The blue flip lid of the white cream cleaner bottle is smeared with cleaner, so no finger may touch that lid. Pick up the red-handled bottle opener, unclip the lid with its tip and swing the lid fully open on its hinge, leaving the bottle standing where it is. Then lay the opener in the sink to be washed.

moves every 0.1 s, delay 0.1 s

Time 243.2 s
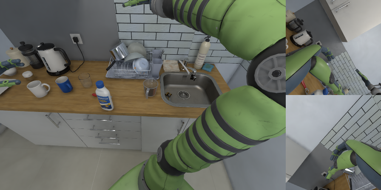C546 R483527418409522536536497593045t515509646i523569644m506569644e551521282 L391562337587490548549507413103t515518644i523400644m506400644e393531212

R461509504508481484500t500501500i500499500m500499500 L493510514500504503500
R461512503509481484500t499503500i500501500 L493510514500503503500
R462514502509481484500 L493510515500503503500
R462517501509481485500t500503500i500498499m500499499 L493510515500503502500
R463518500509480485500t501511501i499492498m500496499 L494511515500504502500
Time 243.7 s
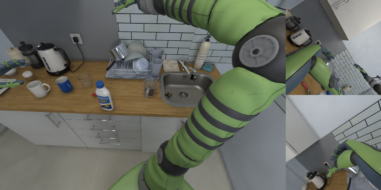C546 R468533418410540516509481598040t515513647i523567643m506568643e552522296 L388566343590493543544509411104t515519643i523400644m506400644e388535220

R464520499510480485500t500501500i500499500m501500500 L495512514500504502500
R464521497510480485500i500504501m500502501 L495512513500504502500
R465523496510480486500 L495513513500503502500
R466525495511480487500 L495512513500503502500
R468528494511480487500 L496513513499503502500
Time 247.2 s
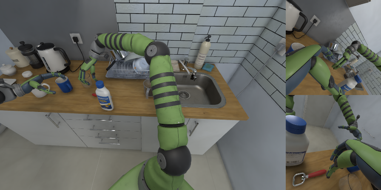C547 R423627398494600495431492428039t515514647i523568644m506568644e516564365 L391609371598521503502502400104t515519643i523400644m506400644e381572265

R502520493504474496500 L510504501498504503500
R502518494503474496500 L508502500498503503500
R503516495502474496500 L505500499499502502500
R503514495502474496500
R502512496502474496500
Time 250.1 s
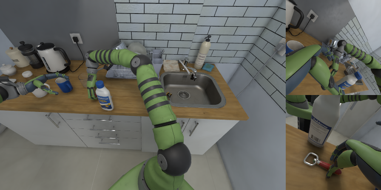C547 R425654394503600499480500402039t515514647i523568644m506568644e502580371 L394610371597524498498500400104t515519643i523400644m506400644e383572267

hold
Rt500499500
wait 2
Rt500504500i500496500m500495500
hold
Rt500504500i500496500m500495500
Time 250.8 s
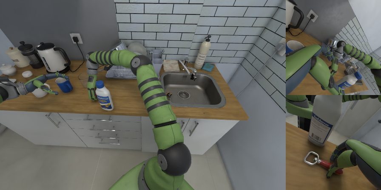C547 R425655395503600499480500402035t515515646i523565644m506564644e502580371 L394610371597524498498500400104t515519643i523400644m506400644e383572267

Rt500505500i500496500m500495500
Rt500505500i500496500m500495500
Rt500505500i500496500m500495500
Rt500505500i500496500m500495500
Rt500501500i500496500m500499500
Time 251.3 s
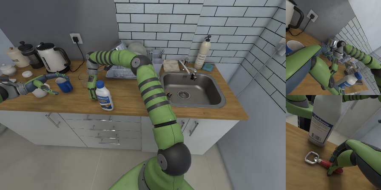C547 R425655395503600499480500402023t515520647i523559644m506558644e502580371 L394610371597524498498500400104t515519643i523400644m506400644e383572267

Ri500496500
Rt500499500i500495500
Rt500506500i500498499m500496498
Rt501517500i499493496m500493497
Rt502527499i498488494m500491496
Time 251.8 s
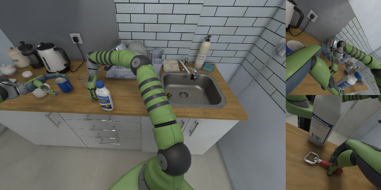C547 R425655395503600499480500402020t515521647i523556643m506557644e502580371 L394610371597524498498500400104t515519643i523400644m506400644e383572267

Rt502528499i498486494m500491496
Ri497485494m499489496
hold
R500495498501500500500
R499485499
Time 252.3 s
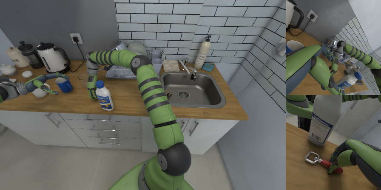C547 R425654395503600499480500402018t514524647i522556643m505557644e502580371 L394610371597524498498500400104t515519643i523400644m506400644e382572267

R497472500504503502500
R495460502509506506500
R494453502513509509500
R493449501516511510500 L501499498
R491448499517513511500
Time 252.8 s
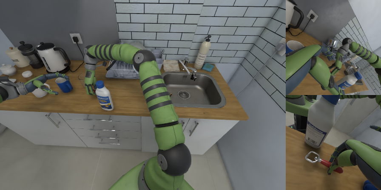C547 R423641396497599511472509405017t514524647i522556644m505557645e507569366 L394610371597524498498500400104t515519643i523400644m506400644e383572267

R490447497518513512500
R489447495519514512500
R490448493519513512500
R490449490519513512500
R490451487519513512500
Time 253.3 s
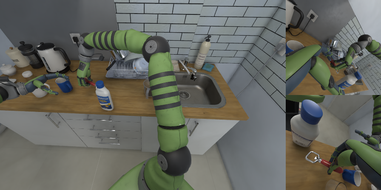C547 R418621396486592536453526416017t514524647i522556644m505557645e517551355 L394610371597524498498500400104t515519643i523400644m506400644e382572267

R491452484519513512500
R492454481519513513500
R493457477519513513500
R495460474519513513500
R496464471518513512500
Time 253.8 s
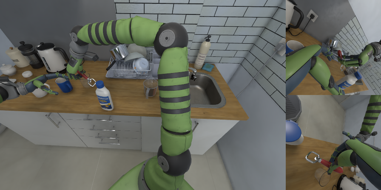C547 R414603391481577561434536434017t514524647i522556644m505557645e526537339 L394610371597524498498500400104t515519643i523400644m506400644e382572267

R498467468518513512500
R501470466519514512500
R504474464519514512500
R507477461519513512500
R509481460518513512500
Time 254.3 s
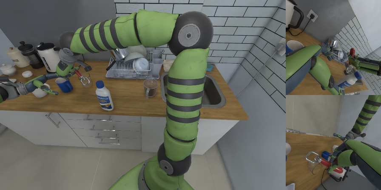C547 R415591380485556581418539458017t514524647i522556644m505557645e533528323 L394610371597524498498500400104t515519643i523400644m506400644e382572267

R512484460518513512500
R514487460519513512500
R517490461519513513500 L509504499
R520492462520513513500 L524511498
R523495463519513513500 L540519497
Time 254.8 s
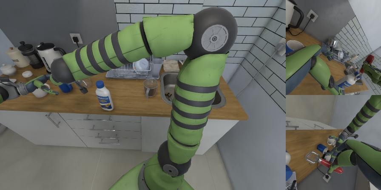C546 R419583365493533594407533482017t514524647i522556644m505557645e535523313 L394608370597524498498500400104t515519643i523400644m506399644e381569266

R525497465519513513500 L550524497
R526500468519513513500 L553526497
R527503472519514513500 L552526497
R527505475520514513500 L548524497500499500500
R527506480520514512500 L543522497
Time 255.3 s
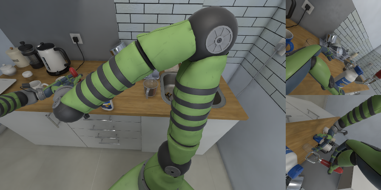C546 R430582353507508599402518506017t514524647i522556644m505557645e531522312 L413618370597524498498500400104t515519643i523400644m506399644e385564266

R526507486520514512500 L533516497
R523507493519513512500 L520510498
R518505497516511510500
R511503499511507506500
R506501499506504503500 L502499499
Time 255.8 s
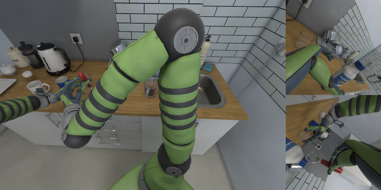C546 R438584350523488597403501523017t515524647i522556644m505557645e517524313 L421623369597524499499500400104t515519643i523400644m506399644e386563266

hold
hold
hold
hold
Rt501525498i498485494m500488494 L510505499t500496502i500504500m500505500e498502500
L521510500500499500500
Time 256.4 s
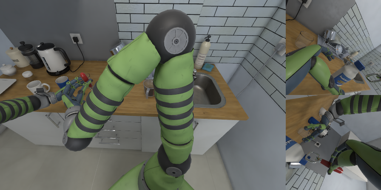C546 R439584350525486596403499525017t514524647i522556644m505557645e515524313 L421622369597524499499500400104t515519643i523400644m506400644e386562266

L531514500500498500500t500497501i500504500m500505500
L536514500i500504500m500505500
L537513500t500497501i500504500m500505500
L536511499t500494499i500504500m500505500
L533509499i500504500m500505500
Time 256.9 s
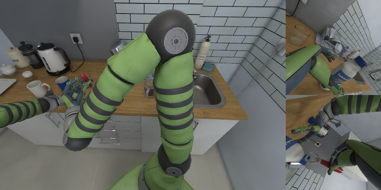C546 R439584350525486596403499525017t514524647i522556644m506557645e515524314 L433628370597524500500500400091t515513645i523407644m506409644e388562268

R500499499 L529507499i500504500m500505500
L525505500i500505500m500505500
L521504499t500496499i500505500m500505500
L514503499t500497500i500505500m500505500
Lt500497500i500505500m500505500
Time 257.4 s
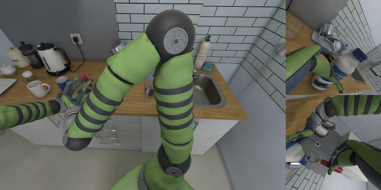C546 R439584350525486596403499525017t514524647i522556644m506557645e515524314 L443630370597524500500500400078t515509644i523414644m506417644e390562269

Lt500497500i500505500m500505500
Lt500496501i500505500m500505500
Lt500495501i500505500m500505500
Lt499495501i500505500m500505500
Lt499495501i500505500m500505500
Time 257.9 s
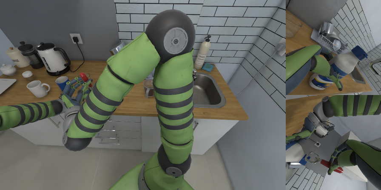C546 R439584350525486596403499525017t514524647i522556644m506557645e515524314 L444631370597524500500500400064t515502645i523422644m506425644e390562269

Lt499500500i500506500m500505500
Lt500501500i500505500m500505500
Li500506500m501500500
Rt503525498 Li500506500m500499500
L501499499i500501500m500501500
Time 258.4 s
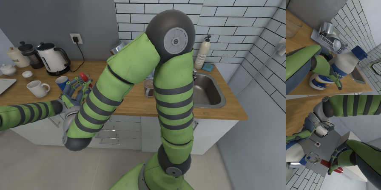C546 R439584350525486596403499525017t514524647i522556644m506557645e515524314 L444631370597524500501500400057t515502645i523431644m506429644e390562269

Lt500491502i499505498m500505499
Lt500481503i499511496m500508497
Lt501474504i499516495m500509497
Lt501476503m500509497
R501499500 Lt501477502i498518494m500511496
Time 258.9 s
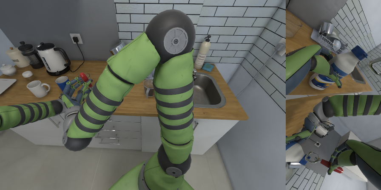C546 R439584350525486596403499525018t514524646i523556644m506557645e515524314 L444631370597524500501500400049t515495647i523432644m506430644e390562269

R501500504500499499500 Lm499512496
R501501509500499497500
R501502514500498496500
R501502516500498495500
R502501515
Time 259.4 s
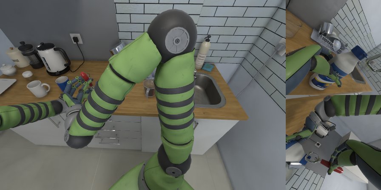C546 R439584353523485596403502524018t514524646i523556644m506557645e517524314 L444631370597524501501500400049t514495647i523432644m506430644e390562269

R503501514
R503500511
R503499508
R502496505
R502494502
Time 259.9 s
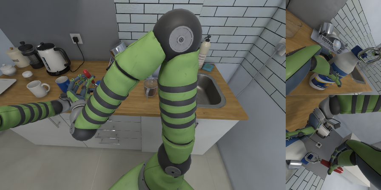C546 R440585358522485596403505523018t514524646i523556644m506557645e519524315 L444631370597524501501500400049t514495647i523432644m506430644e390562269

R501491501 Lt502479502
R501489500
R501487501
R501485502
R502482505
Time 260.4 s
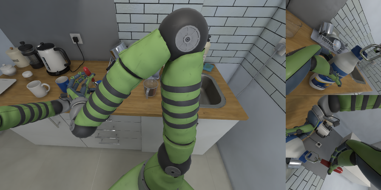C546 R440582359522485596403505523018t515524646i523556644m506557645e523523314 L444631370597524500501500400049t515495647i523432644m506430644e390562269

R503482509
R505482514
R505483517
R506487519
R506491521
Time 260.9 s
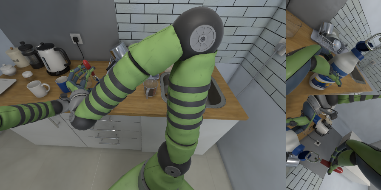C546 R441575364522485596403505523018t515524646i523556644m506557645e530523314 L444631370597524500500500400049t515495647i523432644m506430644e390562269

R506496521
R506500520 Lt502481502i498518495m500511497
R506504518
R505507515
R504508512
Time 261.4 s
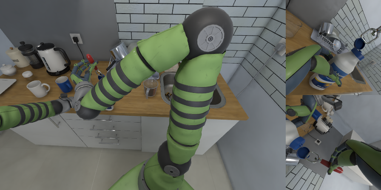C546 R443574372522485596403505523018t515524646i523556644m506557645e533523314 L444631370597524501501500400048t515495647i523432644m506430645e390562269

R503509510
R503508507
R502505504
R501495499
R500486495
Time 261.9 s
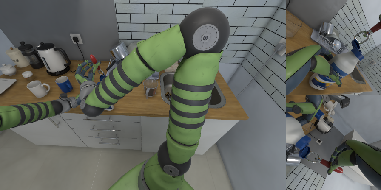C546 R444577376522485596403505523018t514524646i523556644m506557645e532523315 L444631370597524501501500400048t515494648i523432644m506430645e390562269

R498475490
R497471486
R497476488
hold
R500494496
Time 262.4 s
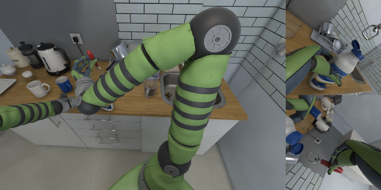C546 R443570372522485596403505523018t514524646i523556644m506557645e536523313 L444631370597524501501500400048t515494647i523432644m506430645e390562269

hold
hold
hold
R503493500496503506500 Lt501487501i498513496m500508498
R507488502492507511500 Lt500496500i499505499m500503499
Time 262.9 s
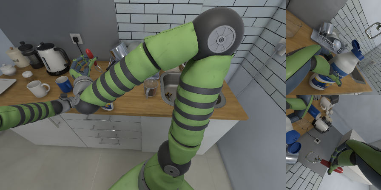C546 R443569372522486596403504523018t514524646i523556644m506557645e536523312 L444631370597524501501500400049t515495647i523432644m506430645e390562269

R515483504488511516500 Lt500500502i500499500m500499500
R524482505487513518500 Lt500502501i500499500m500499500
R535482507486513519500 Lt501496500i500498500m500498500
R544483508487513519500 Lt500503498i500498500m500498500
R553485509487513519500 Lt500509499i500493500m500493500
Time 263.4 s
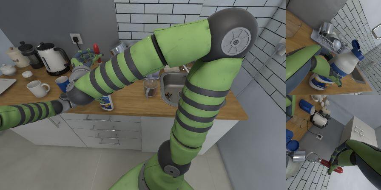C546 R454564374538508592409487539018t514524646i523556644m506557645e544523309 L444631369597524500500500400053t515496647i523429645m506427645e390562269

R560488509487513519500 Lt500522496i500487499m500488499
R567493509486513519500 Lt501514498i500485499m500485499
R572497508487513519500 Lt501508498i500488499
R575502506487512518500 Lt500505498
R576506505488512517500 Lt500503498i500498500
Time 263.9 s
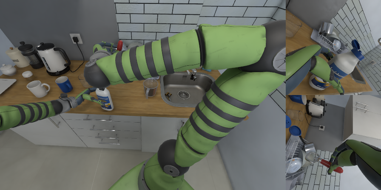C546 R479563378547535581422474557018t514524646i523556644m506557645e565526300 L444631370597524500500500400089t515515644i523411644m506411644e390562269

R575509503488511516500
R575513502489511516500 L499499499t500498501
R575516501489511516500 L491497499t500497502
R574519500489511515500 L482494499t500495500
R573522499490510514500 L470491499t500495499
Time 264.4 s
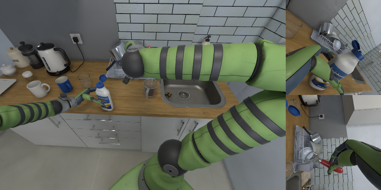C546 R508569378548556567437469571018t514524646i523556644m506557645e587537286 L442630370597524500500500400088t515514644i523411644m506411644e390562269

R572524499490510514500 L461489498t500495499
R572527499490510514500 L454485498t500496500
R571529499490510514500 L452480498
R571531499490509514500 L452474498
R570533499490509514500 L453469498
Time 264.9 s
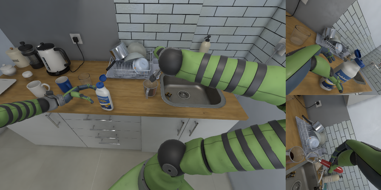C546 R536581378544573552453469583018t514524646i523556644m506557645e602551272 L426624370597524500500500400083t516508644i523411644m506411644e386562266

R569535499490509513500e527542469 L456466498
R567537500490509513500 L460464498
R566539501490510513500 L465466499
R566540502491510514500 L471470499
R565543503491510514500e515534481 L480479498
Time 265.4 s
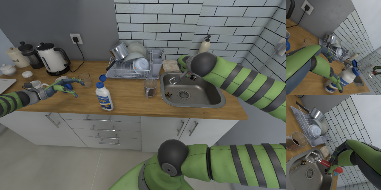C546 R562596378535586537469474591018t514524646i523556644m506557645e611566260 L410612370597524500500500400082t516508644i523411644m506411644e384561264

R563545504491510514500e515534486 L489488498
R561548506490510514500
R559549508489510514500
R557551511489510515500
R555553513489511515500e513523510
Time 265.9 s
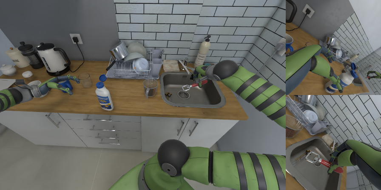C546 R584615380520596520486482597018t514524646i523556644m506557645e616578257 L407609370597524500500500400082t516508644i523411644m506411644e384561263

R553556517489511516500e515524517
R549558520489511516500m500487494e516524524 L500499499
R544560523489511515500e516524530
R539561526490510513500e516526534
R533563529493507509500e515528536
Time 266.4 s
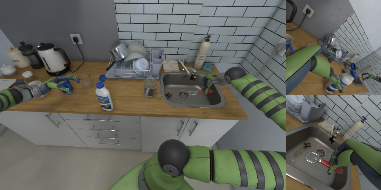C546 R602639387501600504503496600017t514524646i523556644m506557645e622588266 L407609370597524500501500400082t516508644i523411644m506411644e384561263

R526563532e513529537
R519564534e512532537
R512564536e510533539
R504564535e509536538
R498562533e506533539
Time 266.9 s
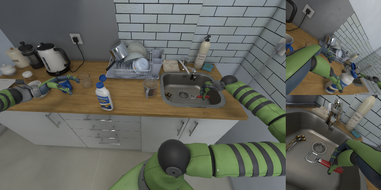C546 R610664400496600500506500600017t514524646i523556644m506557645e627600281 L407609370597524500501500400082t516508644i523411644m506411644e384561263

R493552526e503520532
R492541518e500505525
R492530511e499500519
R493525507
R493522506
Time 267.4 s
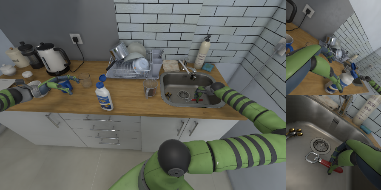C546 R607681408497600500506500600017t514524646i523556644m506557645e628604291 L407609369597524500501500400082t516508644i523411644m506411644e384561263

R494521505
R496515504
hold
R499502500
hold
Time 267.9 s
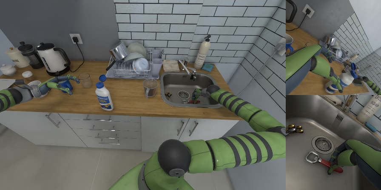C546 R606687410497600501506500600017t514524646i523556644m506557645e628607293 L407609369597524500500500400082t516508644i523411644m506411644e384561263

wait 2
Rt502519500i499489496m499490495
Rt501506501i500496499m500496499
Rt500499500i500501500m500501500
Rt500499500i499501500
Rt500499500i499502500m500502500
